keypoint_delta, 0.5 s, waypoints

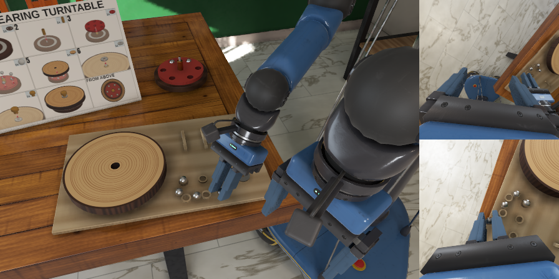R 17 527 386, -36 88 -32, -67 0 75, 17. L 114 373 203, -13 99 2, -62 -10 78, 94. Base. Camera 584, -1 70 71, 100 1 0

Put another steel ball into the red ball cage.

R443479653463501538491501544 L500500500 B500500500
